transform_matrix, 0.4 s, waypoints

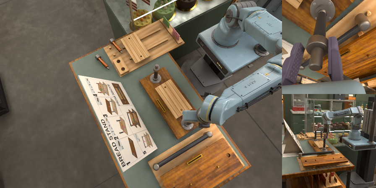R 560 337 158, 0 0 -100, -85 53 0, 41. Base. Camera 799 329 853, -11 -30 -95, -87 49 -5
matrix: -0.531 -0.847 -0.001 0.560 -0.847 0.531 0.002 0.337 -0.001 0.002 -1.000 0.158; gripper: 0.041
base: 0.000 0.000 0.000

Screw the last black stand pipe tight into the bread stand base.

matrix: 0.185 -0.983 -0.002 0.554 -0.983 -0.185 0.000 0.324 -0.001 0.002 -1.000 0.158
